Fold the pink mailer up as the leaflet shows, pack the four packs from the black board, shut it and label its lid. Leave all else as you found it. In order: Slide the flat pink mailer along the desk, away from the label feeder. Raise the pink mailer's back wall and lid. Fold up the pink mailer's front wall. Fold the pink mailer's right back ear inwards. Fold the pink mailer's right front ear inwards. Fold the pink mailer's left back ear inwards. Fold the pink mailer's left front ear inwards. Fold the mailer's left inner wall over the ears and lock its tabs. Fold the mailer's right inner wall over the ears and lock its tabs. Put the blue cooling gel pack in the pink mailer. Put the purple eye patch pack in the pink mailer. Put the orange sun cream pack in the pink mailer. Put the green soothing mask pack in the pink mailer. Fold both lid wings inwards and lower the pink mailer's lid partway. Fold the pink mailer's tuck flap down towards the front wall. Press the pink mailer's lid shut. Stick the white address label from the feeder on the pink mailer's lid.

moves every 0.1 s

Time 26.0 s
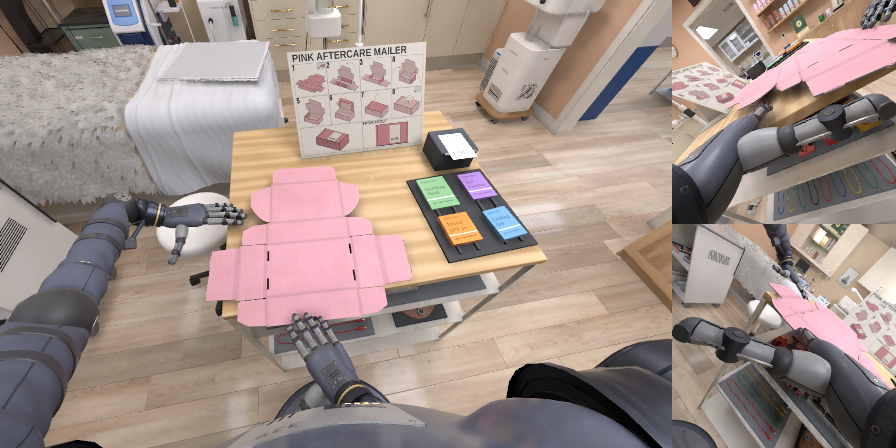C554 R488664273481596520448473581096t622502532i527643597m504658597r483646596l462624585e573616194 L415662355530595500408529472096t622499531i527356597m504347602r483355597l461375582e398602280 E492554

Rm500502496
Rm500499501
R500503500e504503507
Rr499496506
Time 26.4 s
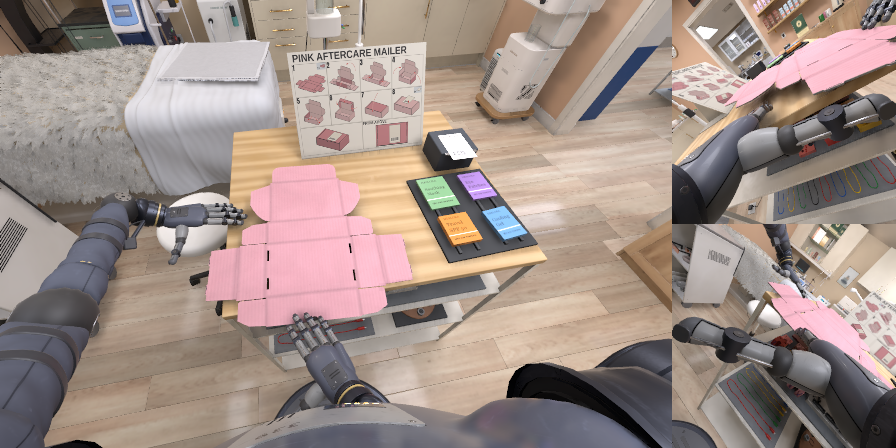C554 R488665273481596520448473581096t622502532i527643597m504656599r483645597l462624585e573617194 L415663355530595500408529472096t622499531i527356597m504347602r483355597l461375582e398602280 E492554

Rm500504494
Rr499496505
Rr499496504
Rm500501499r498501498 L501500500
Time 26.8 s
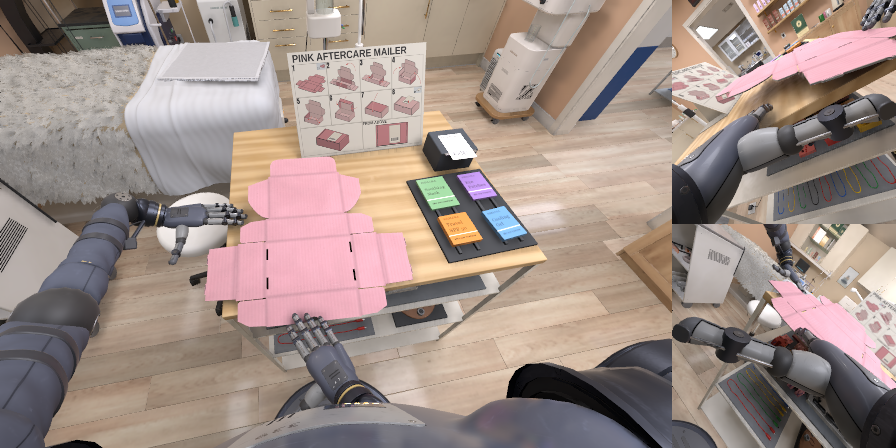C554 R488665273481596520448473581096t622502532i527643597m504658596r482645598l462624585e574617195 L415663355530595500408529472096t622499531i527356597m504347602r483355597l461375582e398602280 E492554

R501502500m500499501r498504494 L516500502501500499500
Rm500499502r499503495 L535500505501500498500
Rm500497504r500499500 L546499506501500497500
Rm500493509r501494507 L546498506501500497500m501500500
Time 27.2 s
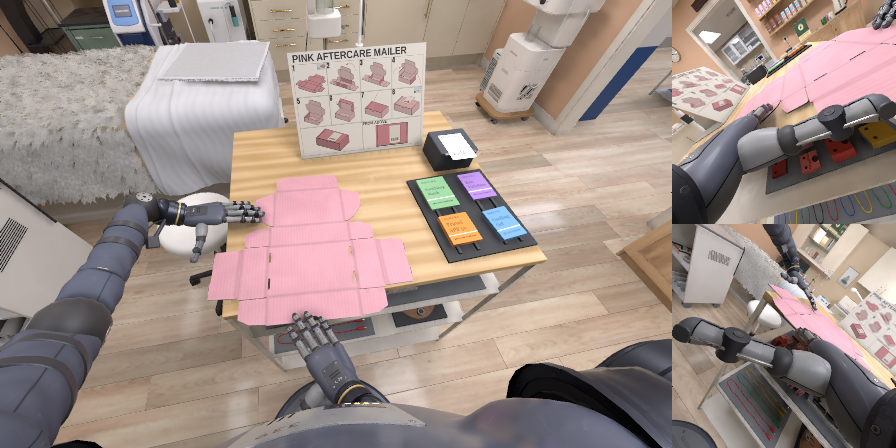C554 R488665273481596520448473581096t622502532i527643597m505658596r482648592l462624585e574617195 L430662356533594501409532472096t622499531i527356597m504347602r483355597l461375582e401606278 E492554

Rm500492510r501493509 L541496506501499496500
Rm499492510r500496506 L535494505501499495500
R501498499m499492509r500496506 L522495503501500496500
R501493499m498493507
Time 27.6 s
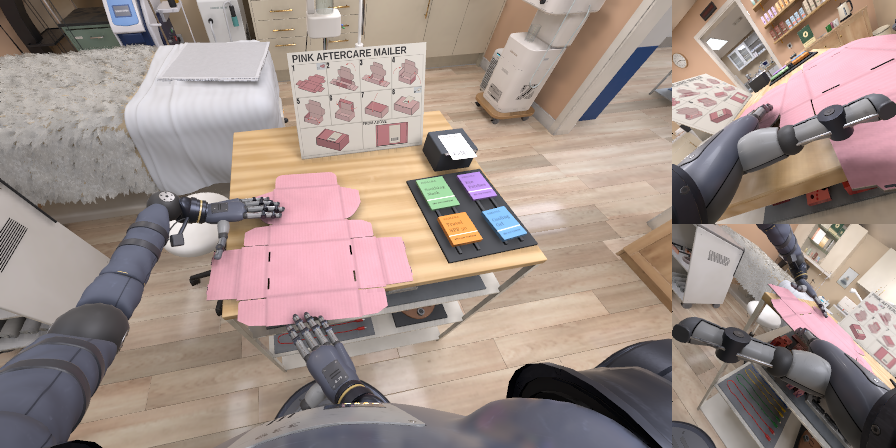C554 R488664273481596520448473581096t622502532i527643597m505653602r482645598l462624585e574617195 L442660358538593502411537472096t622499531i527356597m505347602r483355597l461375582e406610277 E492554

R501487502498501499500m498496504r500495506 L501499501
R501484507498503499500m498497502r500497503 L500500500
R503482518498506500500m499500499r500501498e494511512
R505483529498509499500m501503497r500503496e494520525
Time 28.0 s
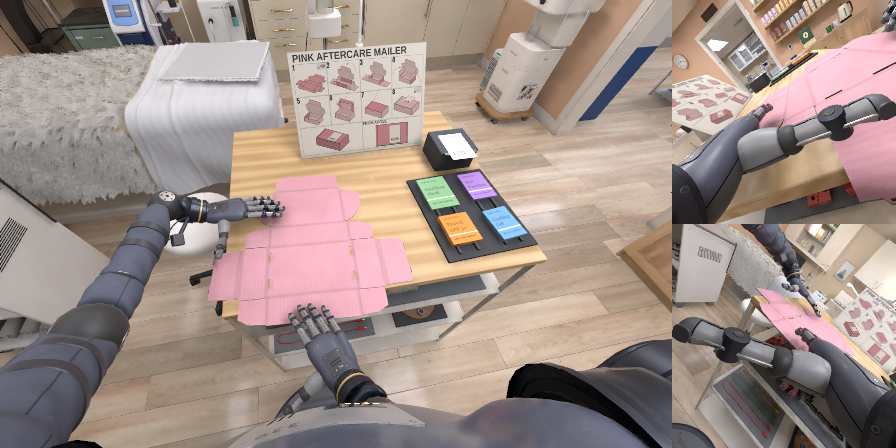C554 R490657278483597519453475585096t622502532i527643597m503650604r482642600l462624585e573618197 L443660358538592502411537472096t622499531i527356597m505347602r483355597l461375582e406610277 E492554

R503488537496510498500r500503496e491527540
R499496540494508497500r500502498e488529551
R497506532494504497500e493523549
R497514521496502498500e500514537
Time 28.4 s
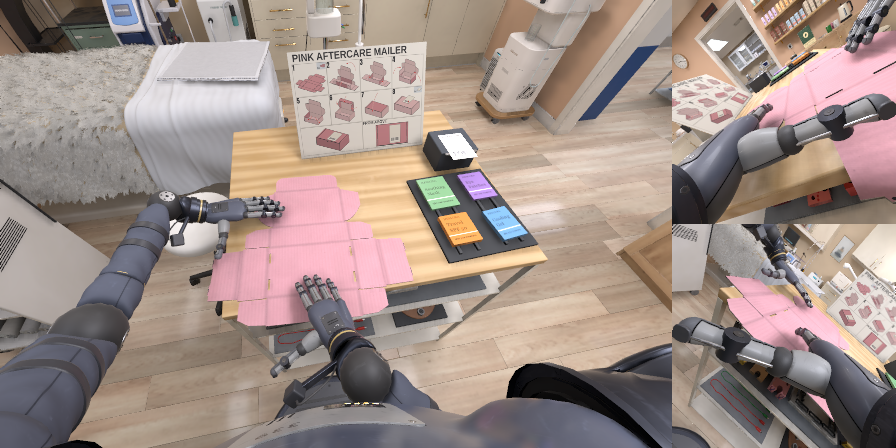C554 R490657292488598513461484591096t622502532i527643597m504653602r482645597l462624585e569629215 L443660358538593502411537472096t622499531i527356597m505347602r483355597l461375582e406610277 E492554

R498519509e505506521
R500521502
R501515499m501499501
R501511499498500499500i500500501m501495507r500497503
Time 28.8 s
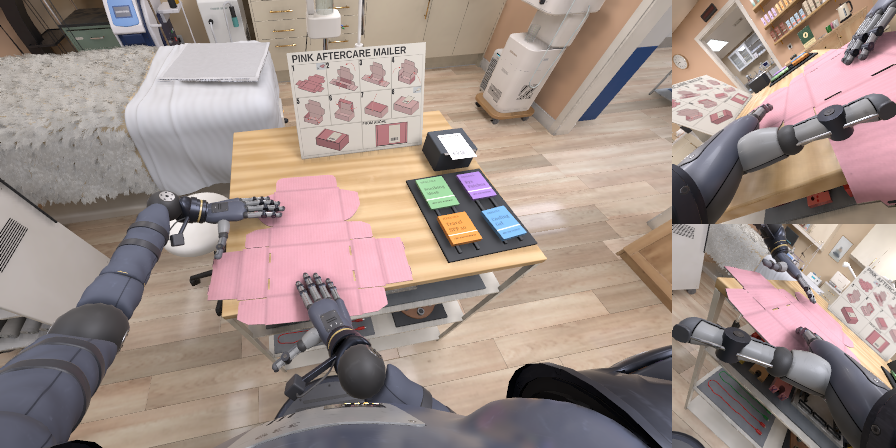C554 R489662294488598515462481591096t622502532i527645595m504657597r483648594l462624585e571631221 L442660358538593502411537473096t622499531i527356597m505347602r483355597l461375582e406610278 E492554

Ri499498504m501490512r500495506
Ri499496506m501489513r499492509
Ri499494507m501490512r499489512
Ri499500500m501490511r499489512
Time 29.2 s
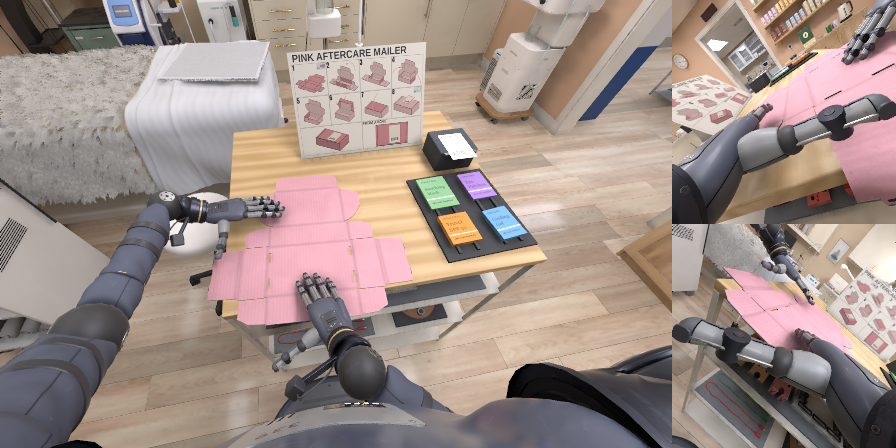C554 R489661295487598517462479590096t622502532i527643598m505656599r482646596l462624585e571630220 L443660358538593502411537473096t622499531i527356597m505347602r483355597l461375582e406610277 E492554

R501503498i500503495m500491510r499489511 L495500500
R500489496i500504495m500493508 L484500499499500501500
R498481487496498499500i501502497e500501504 L474499498499500502500
R497488470501494501500i500498502m500497502r501496504e516493494 L471498497499501503500
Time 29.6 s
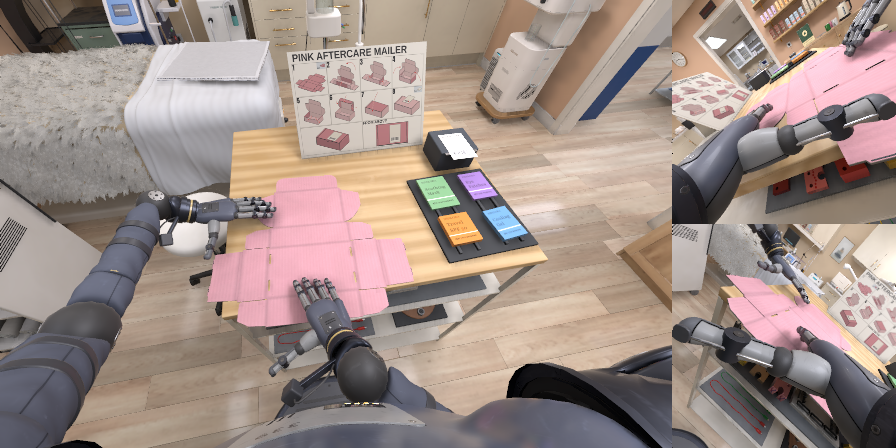C554 R489656290487598515460481590096t622502532i527646593m505649607r481636606l462624585e572631220 L435660357536593501411535472096t622499531i527356597m505347602r483355597l461375582e404609277 E492554

R498499457504490502500i500497504m500502497r501505495 L471498496499501503500
R499508454505489503500m500504495r501508492 L472498496499500503500
R499512462504492503500m500504496 L473499497500500503500
R499516478i500499501r500504496 L473501497499501503500
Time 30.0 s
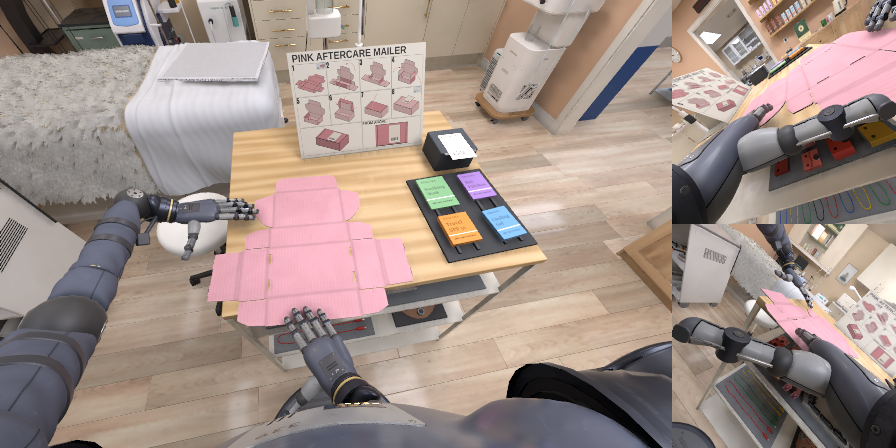C554 R487659275482597519450474583096t622502532i527644596m505652603r482643599l462624585e582624212 L424659356533595501409532473096t622499531i527356597m505347602r483355597l461375582e400605279 E492554

R499516491500498501500 L475504497499500502500
R500514498 L480508497
R501511499 L487510497500499501500
R501507500499500499500m501497504r500498502 L495505499500499501500
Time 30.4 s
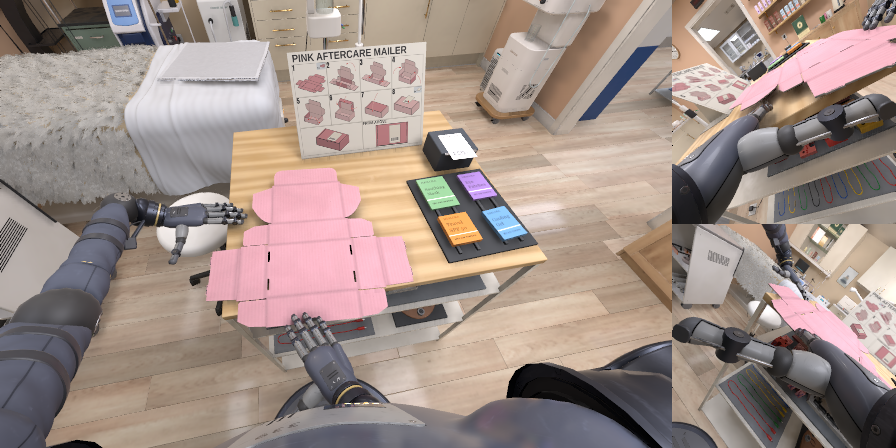C554 R487664272481596520449473581096t622502532i527643597m504655599r482646596l462624585e583623210 L415662355531595500409530472096t622499531i527356597m505347602r483355597l461375582e399602280 E492554

Rm501495506r500496504
Rm501493508r501495505
Rm501494506r501495505
Rr500496504
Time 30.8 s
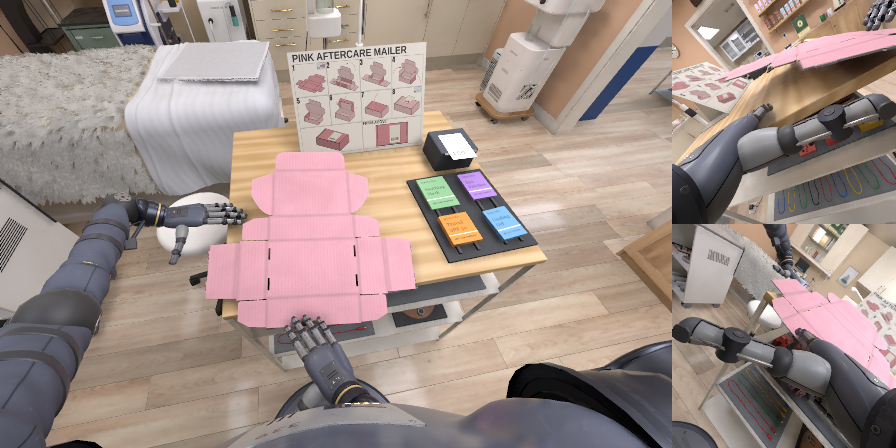C554 R487665273481596520449473581096t622502532i527643597m506651604r483642600l462624585e583623210 L415663355530595500409529472096t622499531i527356597m505347602r483355597l461375582e399603280 E492554

Rm499498502r499499502
Rm498500500
Rm497502498r498500500 L503500501
Rm496503497r497503496 L515501502
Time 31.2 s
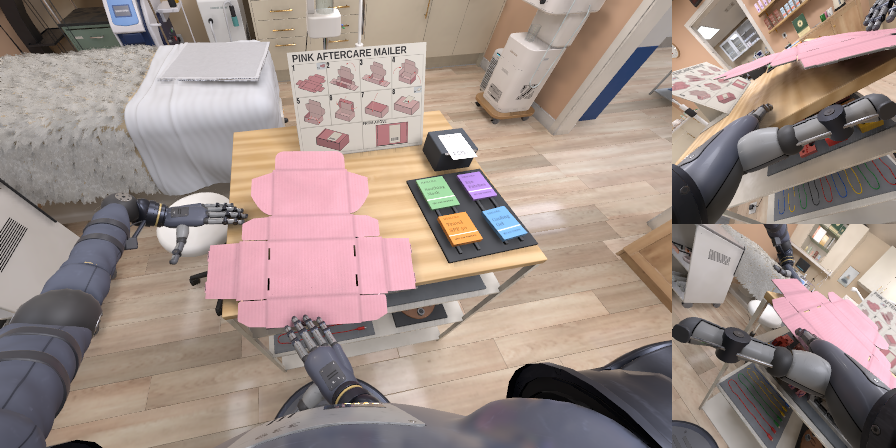C554 R487665272481596520449473581096t622502532i527643597m505652603r483643600l462624585e583623210 L415663355530595500409529471096t622499531i527356597m505347602r483355597l461375582e399603280 E492554

Rm496503496r497505494 L529501504500501499500e504507496
Rm498502497r498505494 L535500505
Rm501499501r500503496 L535500505500501499500
Rm502495506r501499501 L533499505501500498500
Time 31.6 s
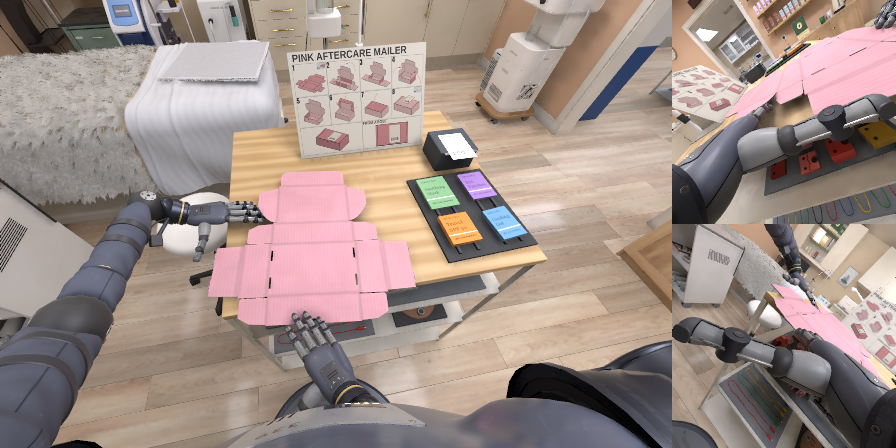C554 R487665273481596520449473581096t622502532i527643597m503657597r481649592l462624585e583623210 L431663357531595500409530473096t622499531i527356597m505347602r483355597l461375582e402606279 E492554

Rm504491511r503495506 L530497505501500496500m499499499
Rm505489512r504491510 L528495504502500495500
Rm505488512r503491510 L524494503502500495500
Rm503488511r501493508 L514496501
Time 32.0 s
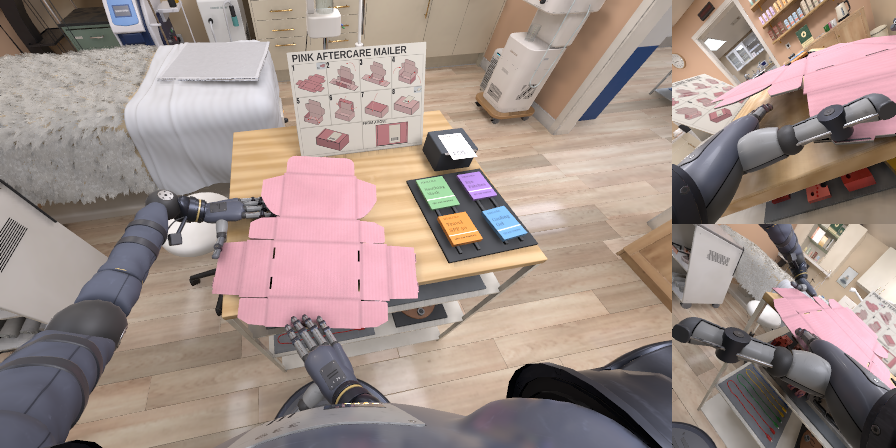C554 R487665273481596520449472581096t622502532i527643597m508650605r485642601l462624585e583623210 L442660358537593502411537473096t622499531i527356597m504346601r483355597l461375582e405609278 E492554

Rm500492508r498497504 Lt500499499
Rm496497504r495501500 L500500501500499499500t500498497
Rm493499501r492505494 Lt500498497
R501501500m491503497r491506492 Lt501498497
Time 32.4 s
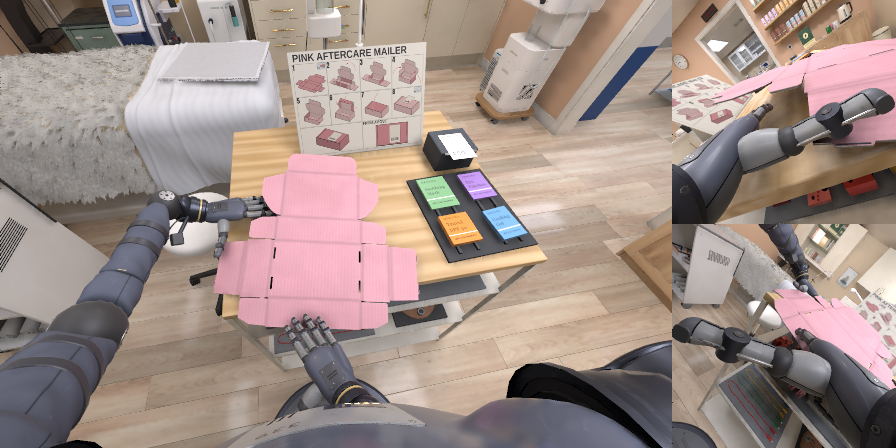C554 R487665273481596520449473581096t622502532i527643597m505650605r479644599l462624585e583623210 L442660358538592502411537473096t622497528i527356597m504346601r483355597l461375582e406610278 E492554

R501496500m490505494r494503495 Lt501498497
R501490502m491506493r502502497 Lt500500498
R501485506498502500500m496504495r505499501 Lt499504504m501500501
R502482511499505500500m505501499r505499502e493504504
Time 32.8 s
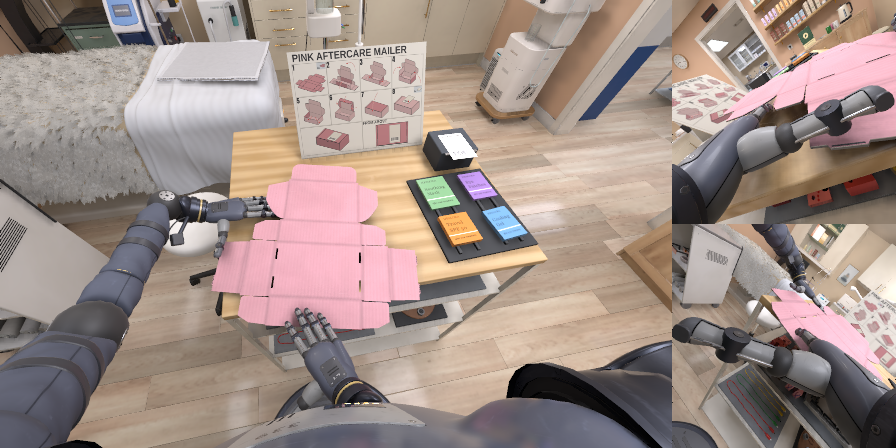C554 R488660274482596519450474583096t622502532i527643597m496657597r480646596l462624585e583623210 L442660358538592502411537473096t622497529i527356597m504346601r483355597l461375582e406610278 E492554

R504481521499508499500m507500501r503499502 Lm501501501
R504484531498510498500m506497504r502499501 Li499500500m500500499
R501491538495509497500m503497503 Lm500500499
R498499538494506497500
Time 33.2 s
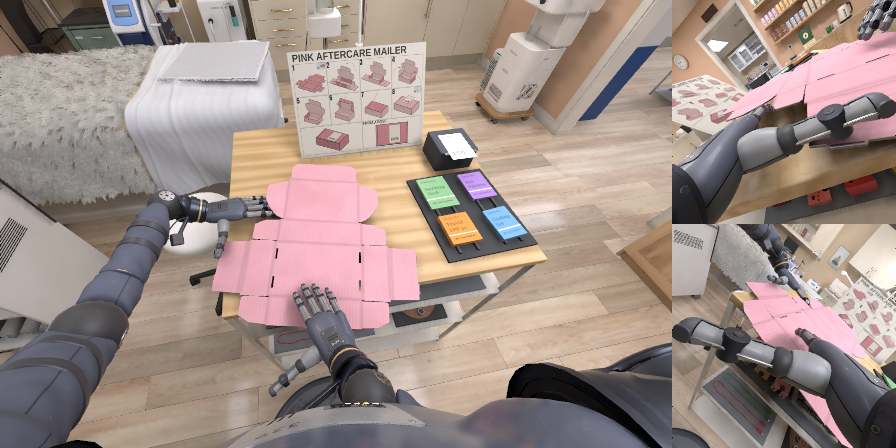C554 R489655288487598516460480590096t622502532i527643597m504654601r482645597l462624585e575628215 L442660358538592502411537473096t622499531i526357597m505347602r483355597l461375582e406610278 E492554

R497509528495504498500m501499501 Lm499500500
R498516517497502498500
R499520507 Li501500500m499501502
R500521501499500500500m501498503 Lm500501502
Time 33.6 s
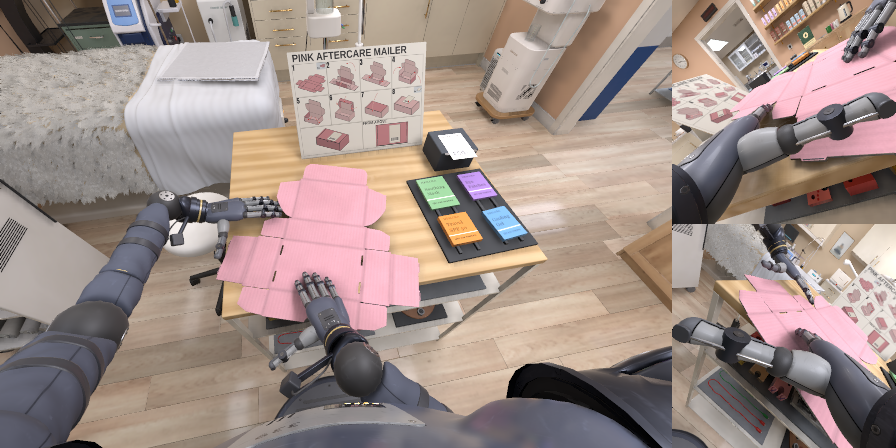C554 R488660294489598514463483591096t622502532i527643597m503656598r482646596l462624585e570631221 L442661358538592502411537473096t622499531i526357597m503349604r483355597l461375582e406610278 E492554

R501516498m502494507r500498503 Lm501499499
Rm503490511r500496506 Lm503494493
Ri500496504m503489513r499496506 Lm505492490
Ri499496504m503489512r499492509 Lm507491489
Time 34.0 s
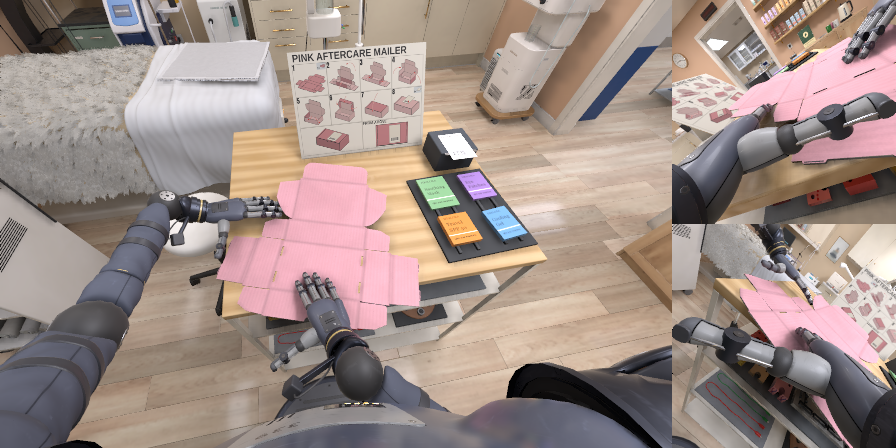C554 R489662295487598517463480591096t622502532i527644596m504657598r483648594l462624585e571631220 L442661358538593502411537472096t622499531i527357597m504348604r483355597l461375582e406610278 E492554

Ri499495505m503489512r498493508 Lm507491489
Ri498495505m503489512r498495506 Lm506491488
Ri498495505m503488512r497494506 Lm503494491
Ri498496505r497496504 Lm499496494
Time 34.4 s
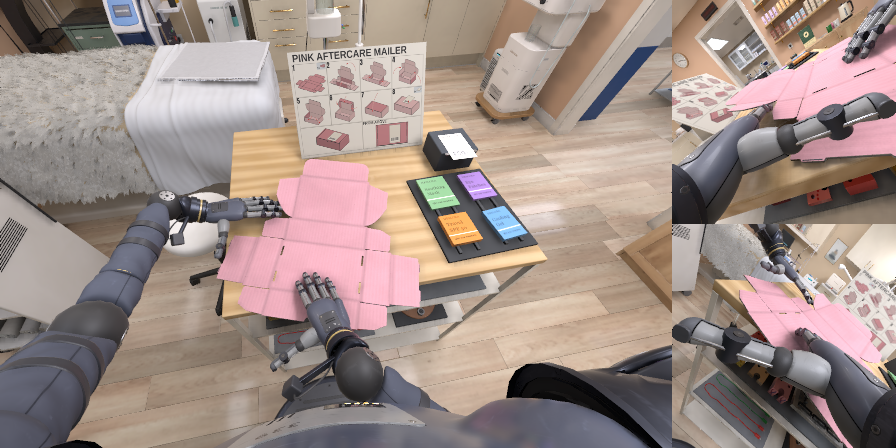C554 R488661295487598518463479591096t622502532i526642597m504655599r482646596l462624585e571631220 L442661358538593502411537472096t622499531i527357597m508344598r483355597l461375582e406610278 E492554

Ri499496505m504489512r497498502 Lm496497495
Rm504490510r498496504 L494501500m494499498
R501509497i500497504m505491510r499494506 L484504500m493501500
R501508498r500493507 L475502495m496503503
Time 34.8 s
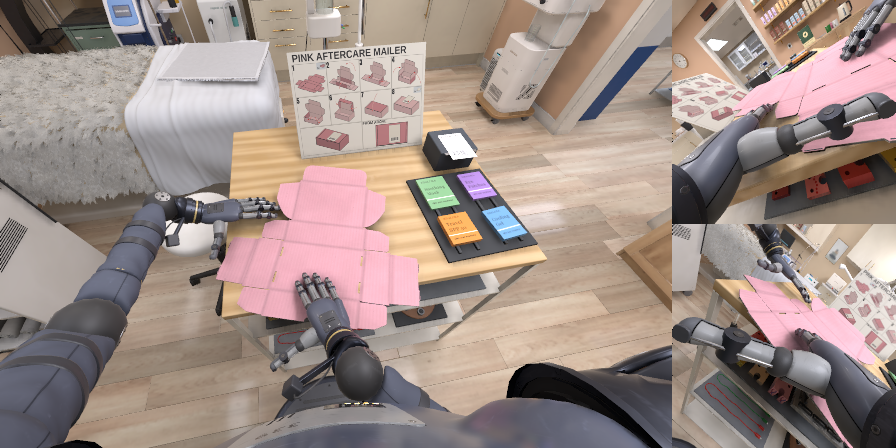C554 R488661295487598517463479591096t622502532i527643598m505655599r482646596l462624585e571631220 L438661358538592502411537473096t622499531i527357597m500346600r483355597l461375582e405609279 E492554

R501507497i500498503m504492509r500492508 L471496488m501503504
R501507497i500498501m504492509r500492509 L474492476500500502500m504502503
R500507497i500503496m503491509r499494507 L484490465499500506500m504500500
Ri500504495m503491510r498495506 L495490456498500508500m503499499e468505451
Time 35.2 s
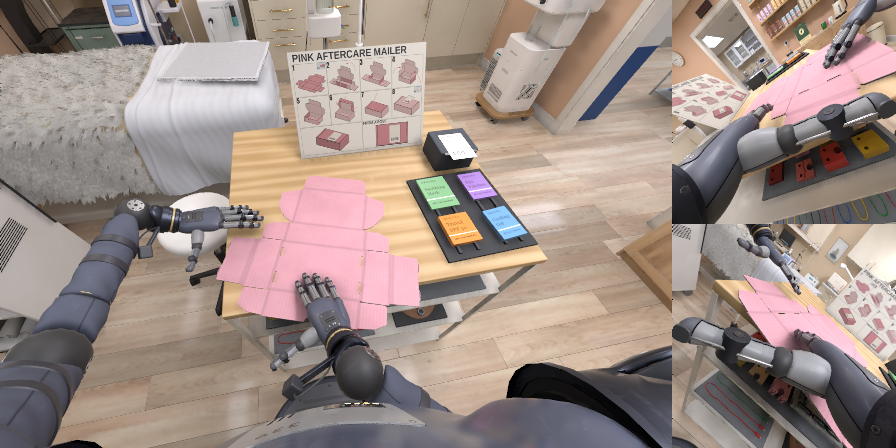C554 R488661295487598517463480591096t622502532i527643598m505655600r483645597l462624585e571631221 L429658346533595502409532472096t622499531i527357597m503348603r483355597l461375582e396610268 E492554

R500507497i499504495m502491510r498495506 L501490453498500510500e469500450
R501506497i499504495m502491510r498494507 L504490452498500510500
R501505497i500501498m501489512r498493507 L505490453498500510500
Ri501500500m501489511r498495505 L504497462498500508500
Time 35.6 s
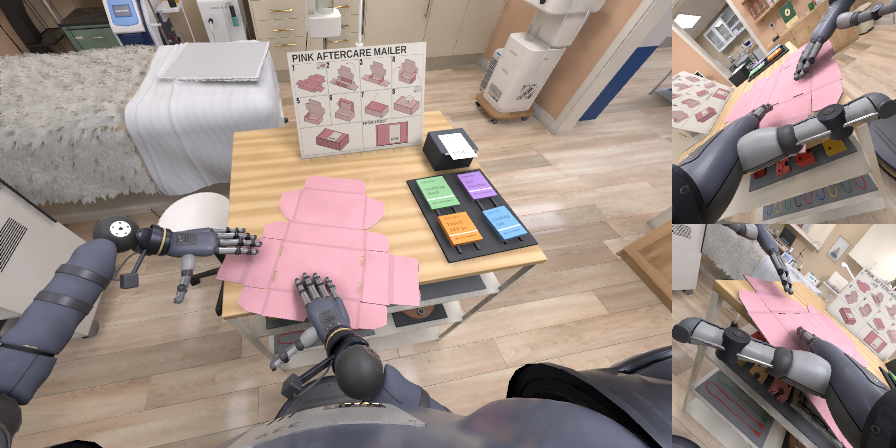C554 R489661295488598516463480591096t622502532i526646594m504654601r482645598l462624585e571631221 L429654326517599500406516471096t622499531i527357597m504347602r483355597l461375582e383609248 E492554

R500506497m501490510r497498502 L503508477499500505500
R501506498m502491509r498498502 L502516490
R501505498i500499500r499499501 L501519497
R502505497496497498500m503489511r500500499 L499515494500497500500
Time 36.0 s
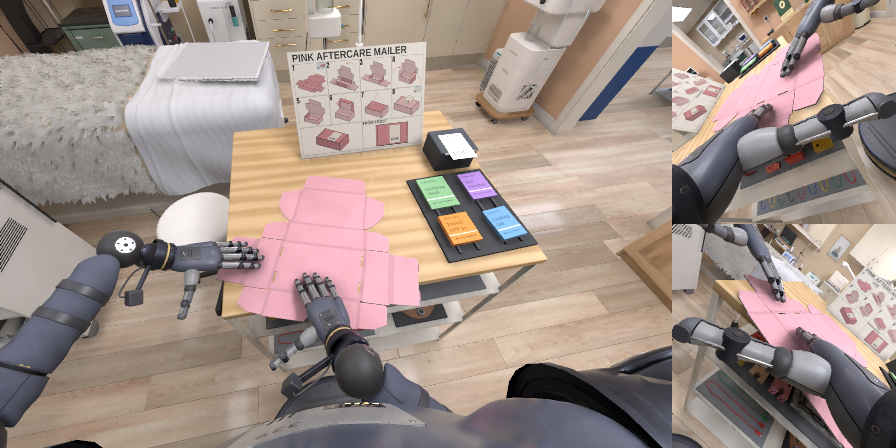C554 R488661295488598515462481591096t622502532i527645596m504654601r482645597l462624585e570631221 L430660322515599500406515471096t622499531i527357597m505345599r483355597l461375582e382609242 E492554

R504505497497493498500i500500499e515500514 L497508484499493500500
R506505497497489499500i500503496m503488512r501499500e521499519 L497504477499490501500m499504506r499502503
R506505497496488499500i500504495m504488512r501499502e522498520 L497503475499489501500i500501502m500506508r500504506
R505505498496488499500r501500501 L497503474499490501500i500502502m501509510
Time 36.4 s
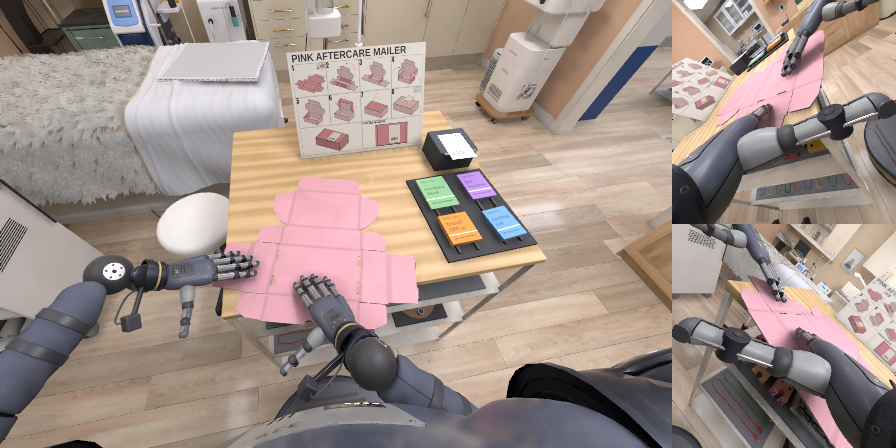C554 R490661294486598513450481585096t622502532i527646594m505654601r483645597l462624585e577630227 L428660313516599503411516457096t622499531i527356597m503344599r481354596l461375582e379607231 E492554

R505505499497488498500i500501498m503489511r500499502 L497504474499490502500i499503503m502508510r502506507
R505506500497488498500i500499501m501489511 L499505474498489502500i500500499m503508509r502503503
R505506500496488498500i500498503m499490511 L500505474498489501500i500500499m505508508r502498498
R504505499496491498500i500498503m498490510 L500505480498493501500i501499499m506504505r502498496
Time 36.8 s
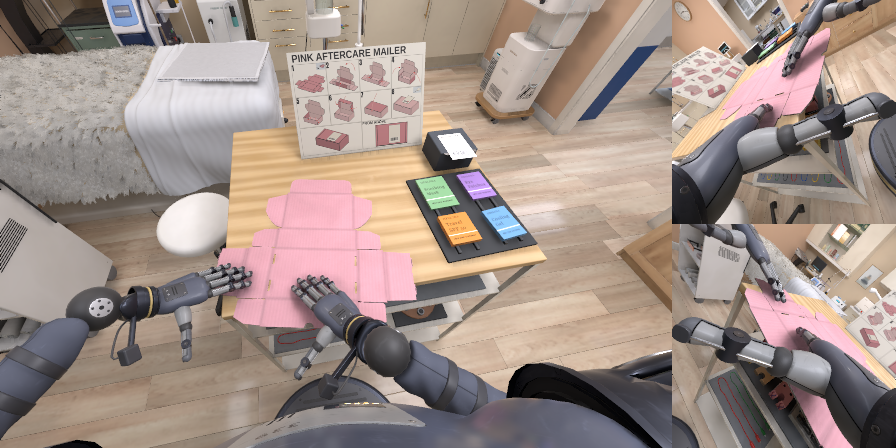C554 R492661295484598512437481575096t622502532i527645595m504654602r482645598l462624585e586628235 L428660303516599506420516443096t622499531i526357597m504345600r483353596l461375582e375601217 E492554

Rm498490510 L499504490m506505505r502498496
Ri500500499m499493507r501499500 L499503497498500502500r500501500
Rm502493507 L499503498m504504505r499502503
R501506498i500502497m505493507r502500500 Li500501501m501508508
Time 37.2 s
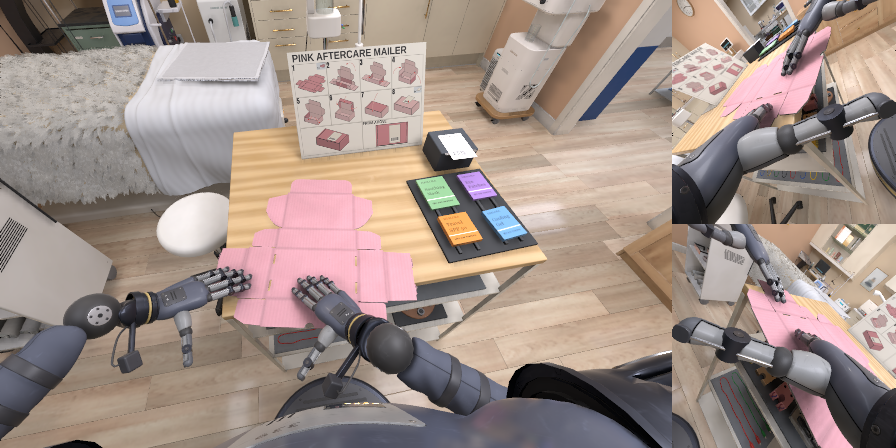C554 R493661295484598511436481574096t622502532i527643598m502654601r482645597l462624585e588628236 L428661302515599506421516441096t622499531i527356596m507343598r483353595l461375582e375599215 E492554

Ri501504495m507493507 Li499502502m499509510r498503504
R503495498498498497500m508492508r501499502 L499497499i499503503m497509509r498505506
R506478498498497497500i500502497m508490510r500498503 L499488499i499502503m496511512r498504506
R519475501501494498500r499500501 L497483506499502502500i500500501r499504505
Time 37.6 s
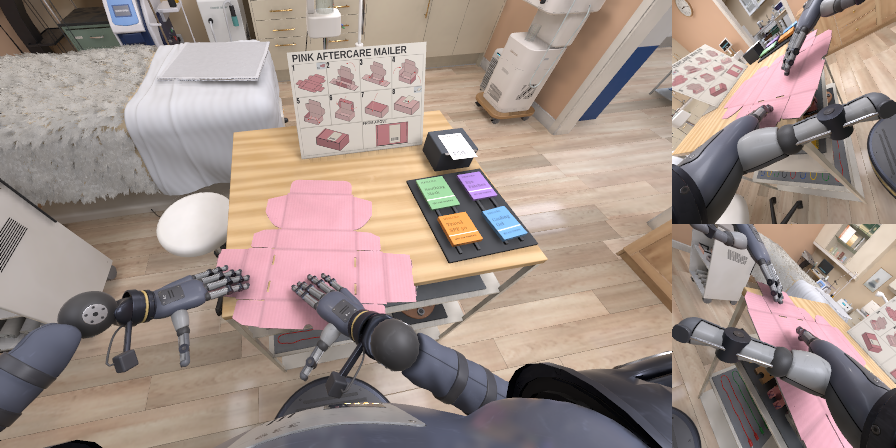C554 R495655294485598510434483573096t622502532i527646594m511646609r484644599l462624585e589627238 L428657301515599505420515442096t622499531i526358599m503352607r481357600l461375582e374598215 E492554

R538485504504490498500i500498502m498502499 L494483516501504503500i500499499r501500500
R552496505506486498500i500498503m494507494r499501499 L493488527503505504500i501499498m501496496r501498497
R556501506507484499500m494507493r499502498 L492494534504506504500m502493493r501497496
R555502506507484499500r499502497 L490499538504507504500m502493493
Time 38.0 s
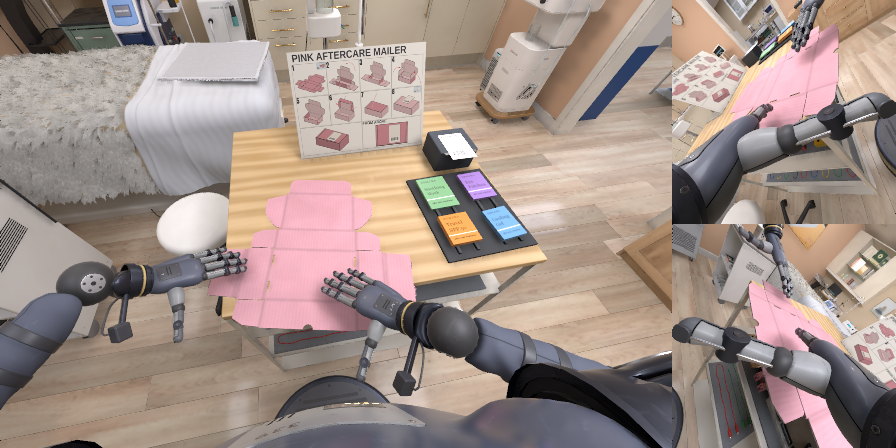C554 R513653296485598515421479558096t622502532i527644596m506652604r482645598l462624585e614609244 L425653312511599508416513448096t622499531i527357597m503350606r482356599l461375582e374600223 E492554

R553502505507486498500i500500499 L488500538504507504500
R552501505508487498500i500501498r500503497 L487500537505507505500
R553502504508487499500i500502497 L488500536505507505500
R546502504506488499500i500504495r500502498 L491500530504506504500
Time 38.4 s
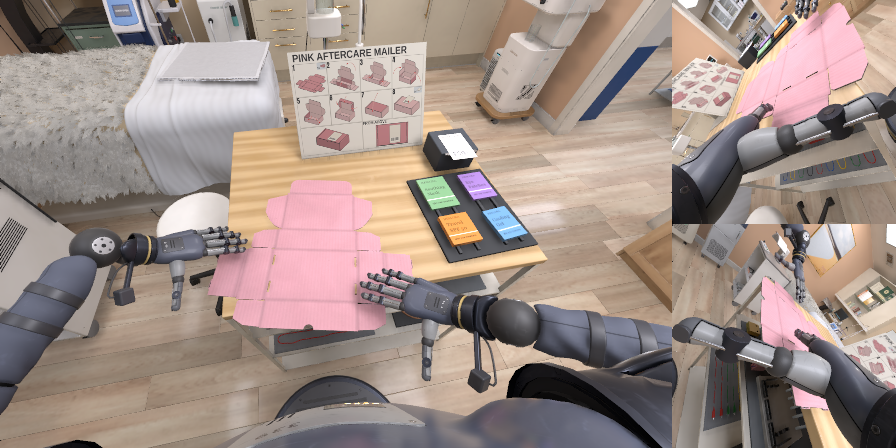C554 R537653298483596524411475538096t622502532i527643598m505653602r482647595l462624585e632578249 L420653328505599513410510458096t622499531i527357597m504347603r482355598l461375582e378605238 E492554

R532502503504492499500r500498502 L495501521503504502500
R522501502503494499500 L496502514502503502500
R519501500503495499500i501500500r500502498 L496502511502502501500
R520501501503495499500i500499501 L496501511502502501500
